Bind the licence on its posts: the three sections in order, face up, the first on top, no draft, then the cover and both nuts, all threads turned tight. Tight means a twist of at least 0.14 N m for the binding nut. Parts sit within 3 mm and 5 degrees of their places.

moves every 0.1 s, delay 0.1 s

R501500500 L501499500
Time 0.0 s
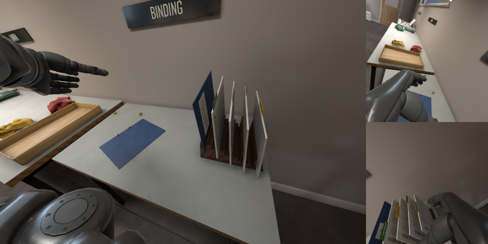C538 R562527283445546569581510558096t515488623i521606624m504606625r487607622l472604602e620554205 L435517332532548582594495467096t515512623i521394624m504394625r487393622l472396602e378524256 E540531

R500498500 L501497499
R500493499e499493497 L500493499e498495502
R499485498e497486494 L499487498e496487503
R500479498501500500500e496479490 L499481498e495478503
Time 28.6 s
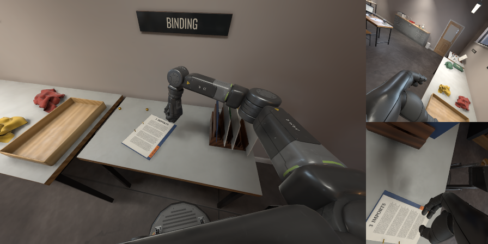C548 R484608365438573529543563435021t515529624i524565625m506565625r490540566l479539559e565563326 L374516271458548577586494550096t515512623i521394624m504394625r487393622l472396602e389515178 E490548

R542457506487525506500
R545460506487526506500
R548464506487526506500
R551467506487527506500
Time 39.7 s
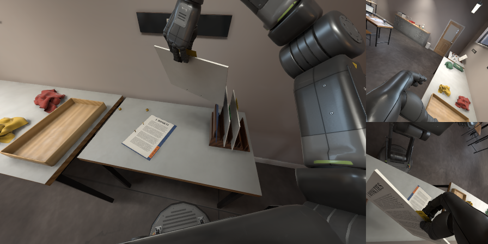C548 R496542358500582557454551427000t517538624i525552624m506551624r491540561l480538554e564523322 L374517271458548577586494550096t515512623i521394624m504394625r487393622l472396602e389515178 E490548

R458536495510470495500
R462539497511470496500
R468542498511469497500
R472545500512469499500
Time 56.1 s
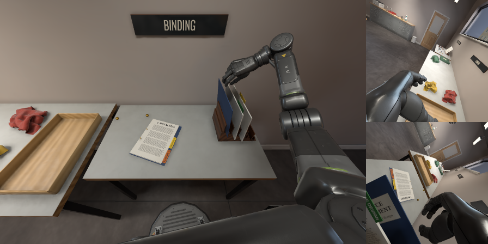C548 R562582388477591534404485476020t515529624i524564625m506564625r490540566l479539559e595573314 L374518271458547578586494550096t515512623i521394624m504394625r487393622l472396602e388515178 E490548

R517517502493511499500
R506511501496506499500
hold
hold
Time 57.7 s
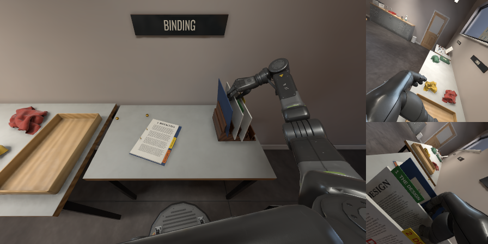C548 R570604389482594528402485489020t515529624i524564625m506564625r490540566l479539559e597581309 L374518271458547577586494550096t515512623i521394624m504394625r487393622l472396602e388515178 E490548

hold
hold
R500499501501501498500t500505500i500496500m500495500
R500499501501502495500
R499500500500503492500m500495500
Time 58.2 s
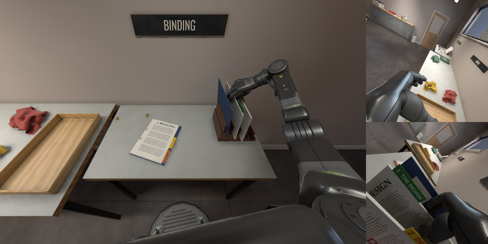C548 R570604389484594528401486490016t515531624i524563625m506562625r490540566l479539559e598581309 L374518271458547577586494550096t515512623i521394624m504394625r487393622l472396602e388515178 E490548

R498499500500504489500t500504500i500496500m500495500
R498499500501504489500t500504500i500496500m500495500
R498499500501503489500t500504500m500495500
R499500500500503491500t500505500i500496500m500495500e499501501
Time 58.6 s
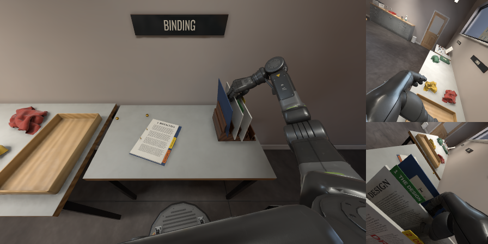C548 R570604389498596530400500495006t515536624i524558625m506556625r490540566l479539559e599581308 L374518271458547577586494550096t515512623i521394624m504394625r487393622l472396602e388515178 E490548

R499499501500502494500t500503500i500496500m500499500
R500499501500501497500t500500499i500496500m500500499
Rt500499499i500495500
Rt501517494i498494497m499491496r500500499l500500499
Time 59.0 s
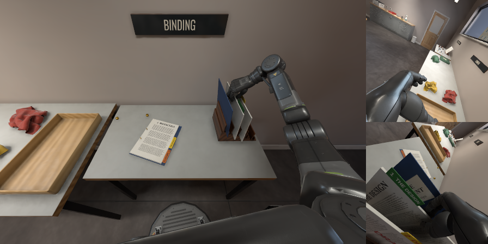C548 R571604389506595529400508497003t515537625i524555626m506555625r490540566l479539559e598581308 L374517271458547577586494550096t515512623i521394624m504394625r487393622l472396602e388515178 E490548

Rt503533486i497488494m499485493r500500497l500500498
Rt506543476i495483490m498481489l501500497
R499500500t506540477m498480488l501499496
Ri494481491
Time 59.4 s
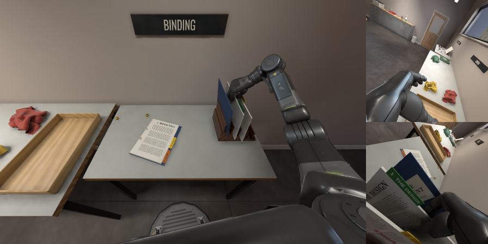C548 R571604389506595530400508497000t516540624i526554625m508554625r490540563l479539557e598581308 L374517271458547577586494550096t515512623i521394624m504394625r487393622l472396602e388515178 E490548

hold
Ri493482491l501500499
hold
hold
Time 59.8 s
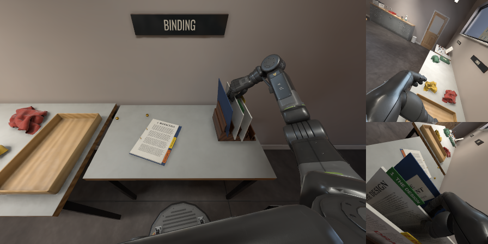C548 R570604389506595530400508497000t515540624i523554625m506554625r490540563l480538555e598581308 L374517271458547577586494550096t515512623i521394624m504394625r487393622l472396602e388515178 E490548

hold
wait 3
R499490501
R498479501
R496466501
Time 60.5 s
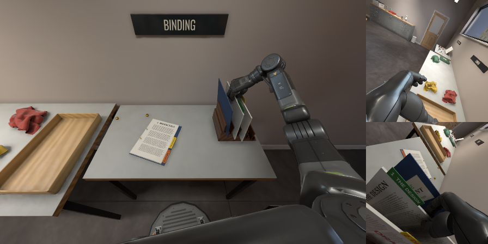C548 R570601389506595529400508496000t515540624i523554625m506554625r490540563l480538555e598579309 L374517271458547577586494550096t515512623i521394624m504394625r487393622l472396602e388515178 E490548

R494460500
R493454499
R493450499
R493445500
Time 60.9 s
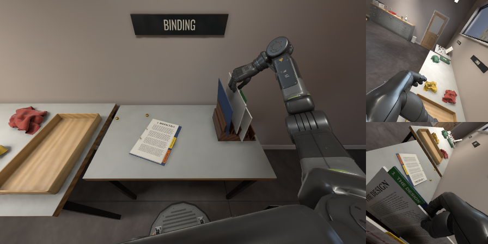C548 R568585389506595529400508497000t515540624i523554625m506554625r490540563l480538555e596571313 L374517271458547577586494550096t515512623i521394624m504394625r487393622l472396602e388515178 E490548

R492441500
R492439500e490460512
R492439500e493452509
R493438500e492450507
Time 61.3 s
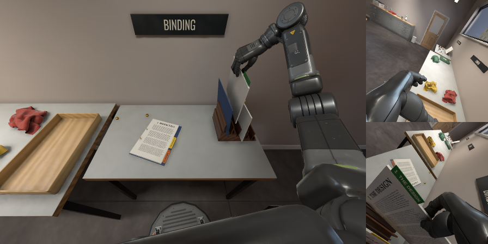C548 R565562389506595529400508497000t516540624i523555625m506553625r490540563l480538555e593556318 L374517271458547577586494550096t515512623i521394624m504394625r487393622l472396602e388515178 E490548

R492438499e487446506
R488440499500498499500
R482444500501495497500
R467458499503489496500
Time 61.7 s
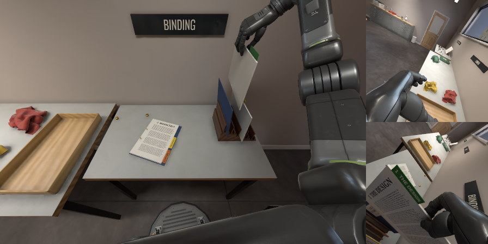C548 R561539389507595530401509494000t516540624i523555625m506553625r490540563l480538555e585535320 L374517271458547577586494550096t515512623i521394624m504394625r487393622l472396602e388515178 E490548

R452475499504485495500
R442492499504482495500
R440501498504481496500
R441508496504480496500
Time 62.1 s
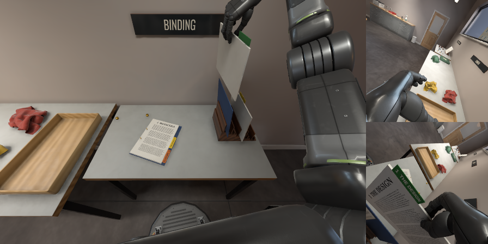C548 R541533389505593536405516473000t516540624i523555625m506553625r490540563l480538555e572529322 L374517271458548577586494550096t515512623i521394624m504394625r487393622l472396602e389515178 E490548

R442512494505480496500
R444516492505478495500
R445520490506476494500e476509505
R448525488506474494500e478511505
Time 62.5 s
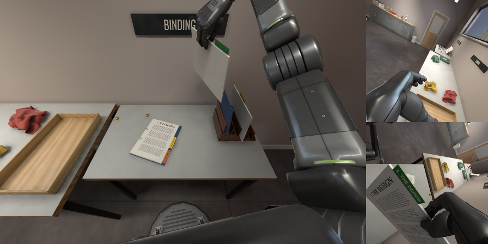C548 R518540386500590543419525447000t516540624i523555625m506553625r490540563l480538555e561532325 L374517271458548577586494550096t515512623i521394624m504394625r487393622l472396602e389515178 E490548

R452528487507473494500e482511505
R456532486508471493500e484515504
R461533485509470493500e490516502
R465536484510470494500e495516503
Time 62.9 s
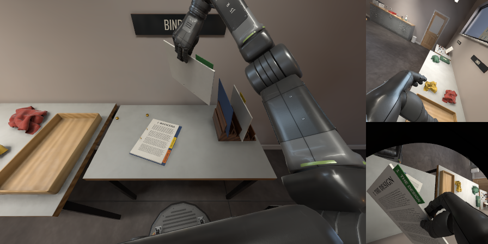C548 R497554380489585551451540423000t516540624i523555625m506552625r490540563l480538555e555538326 L374518271458548577586494550096t515512623i521394624m504394625r487393622l472396602e389515178 E490548

R471537484510470494500e499517502
R476538484511470495500
R480537484511470496500
R484539484512471497500
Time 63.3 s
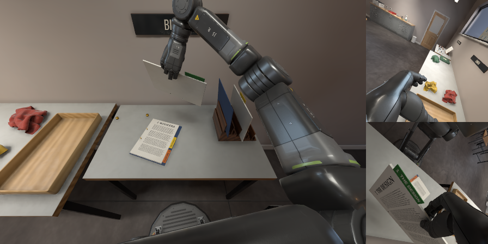C548 R488567375475579556483553417000t517540624i523555625m506552624r490540563l480538555e555545327 L374517271458548577586494550096t515512623i521394624m504394625r487393622l472396602e389515178 E490548

R487539484513471497500
R489540485513471499500
R491540486513471500500
R494542487512470501500
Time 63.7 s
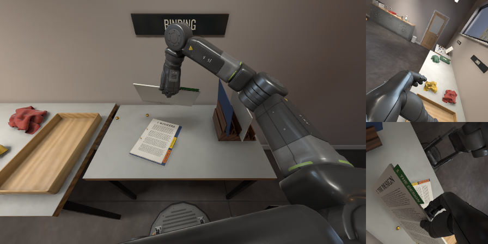C548 R482583369454570555516567427000t517540624i523555625m506552624r490540563l480538555e560556327 L374517271458548577586494550096t515512623i521394624m504394625r487393622l472396602e389515178 E490548

R496543487513470502500
R497544488512470504500
R497544489512471505500
R498546491511471506500
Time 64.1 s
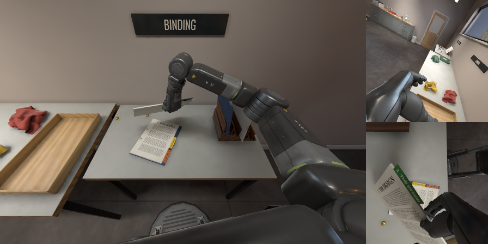C548 R479600364432560542538578451000t517540624i523555625m506552624r490540563l480538555e568567325 L374517271458548577586494550096t515512623i521394624m504394625r487393622l472396602e389515178 E490548

R498547492511471507500
R497549495509471508500
R496548497508473508500
R496542500506477508500
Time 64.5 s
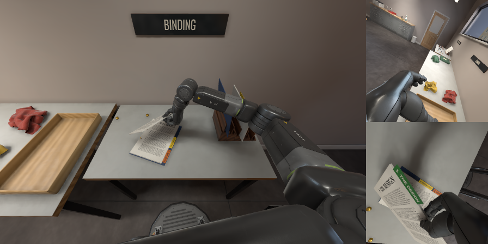C548 R476619361414548519544587477000t517540624i523555625m506552624r490540563l480538555e573579321 L374517271458548577586494550096t515512623i521394624m504394625r487393622l472396602e389515178 E490548

R496537501505481507500
R495529502503486505500
R495521502502491503500
R497511501501495502500
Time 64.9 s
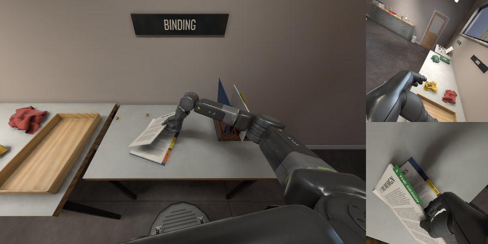C548 R474631361409542502541591490000t517540624i523555625m506552624r490540563l480538555e571586318 L374517271458548577586494550096t515512623i521394624m504394625r487393622l472396602e389515178 E490548

R500504500
hold
hold
hold
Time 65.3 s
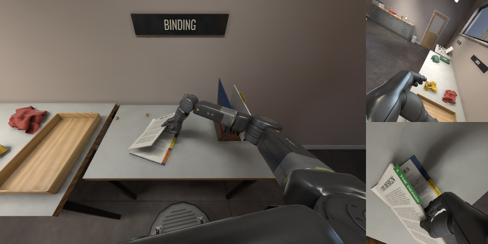C548 R473632361409541501541591491000t517540624i523555625m506552624r490540563l480538555e571586318 L374517271458547577586494550096t515512623i521394624m504394625r487393622l472396602e389515178 E490548

hold
R502498501
hold
hold
hold
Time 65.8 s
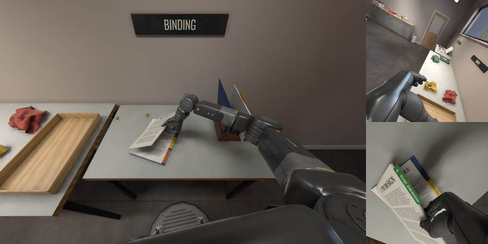C548 R474632361409541501541591491000t517540624i523555625m506552624r490540563l480538555e571586318 L374517271458548577586494550096t515512623i521394624m504394625r487393622l472396602e389515178 E490548

R498499500503499500500
R494500501507497499500
R491500501510496498500
R490502501510497497500
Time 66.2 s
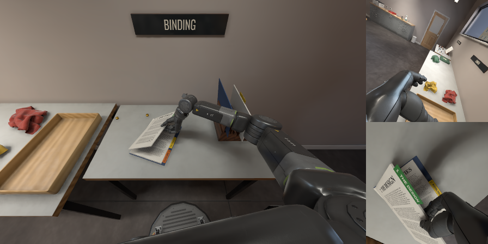C548 R472633361410543501543590499000t517540624i523555625m506552624r490540563l480538555e570586319 L374517271458548577586494550096t515512623i521394624m504394625r487393622l472396602e389515178 E490548

R491505500507498498500
R494508499504499499500
R499508499
R502507498
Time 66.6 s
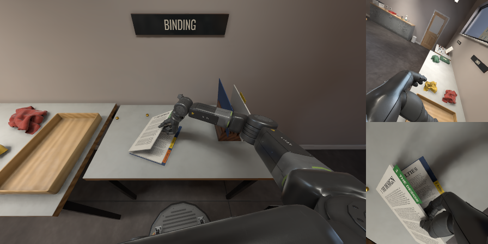C548 R469636361411545503545589506000t517540624i523555625m506552624r490540563l480538555e568586319 L374517271458548577586494550096t515512623i521394624m504394625r487393622l472396602e389515178 E490548

R504505500
R504503502
R504501505
R504500506
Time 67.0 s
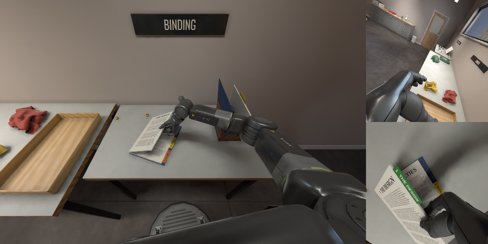C548 R470637362411545503545589506000t517540624i523555625m506552624r490540563l480538555e568587318 L374517271458548577586494550096t515512623i521394624m504394625r487393622l472396602e389515178 E490548

R503500505
R502501503
R500501499
R499501496
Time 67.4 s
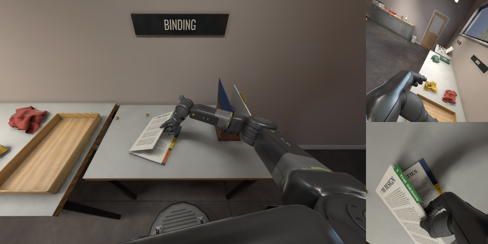C548 R470638363411545503545589506000t517540624i523555625m506551624r490540563l480538555e568587318 L374517271458548577586494550096t515512623i521394624m504394625r487393622l472396602e389515178 E490548

R499500495
R501501496
R503503499
R505506500500500501500
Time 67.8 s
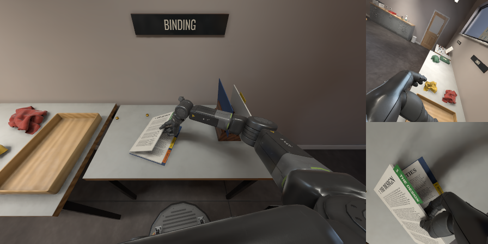C548 R470639361411545503545589506000t517540624i523555625m506552624r490540563l480538555e568588318 L374517271458548577586494550096t515512623i521394624m504394625r487393622l472396602e389515178 E490548

R507509500501500502500
R508512499501500503500
R508513498501500503500
R507513498501500504500
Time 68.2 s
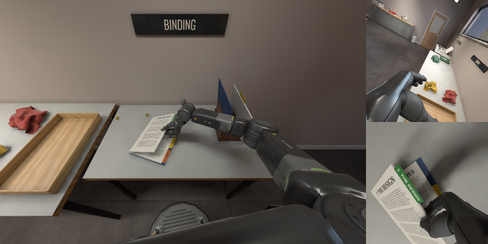C548 R472643361409542503542590507000t517540624i523555625m506552624r490540563l480538555e571590316 L374517271458547577586494550096t515512623i521394624m504394625r487393622l472396602e389515178 E490548

R507513498
R507512498501500503500
R505508499
hold
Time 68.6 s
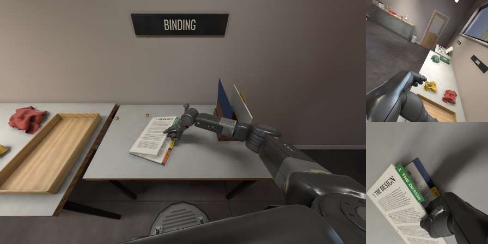C548 R474648360408539504539592508000t517540624i523555625m506552624r490540563l480538555e573593314 L374517271458548577586494550096t515512623i521394624m504394625r487393622l472396602e389515178 E490548

hold
hold
R503503499497501495500t502521491i498490496m499490495
R505508498495502489500t499500500i500499500m500499500
R507514497493503482500t500499500i500501500m500501500
